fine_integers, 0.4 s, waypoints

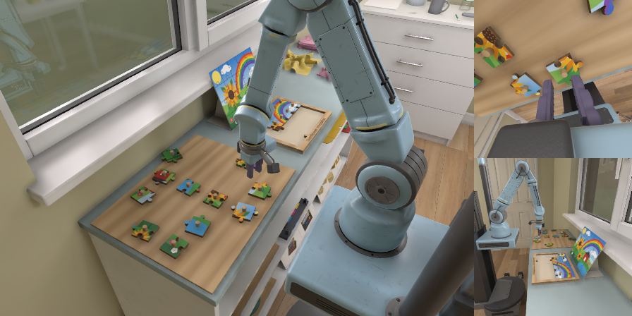R 393 -15 881, 1 0 -100, -24 -97 0, 25. Base. Camera 72 604 1504, 40 -67 -63, -86 -51 0
39318,-1546,88052,-31179,3821,-86,2463,0,0,0

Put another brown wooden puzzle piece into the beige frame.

37357,7044,86522,-29900,9700,-88,2464,1,-9,0
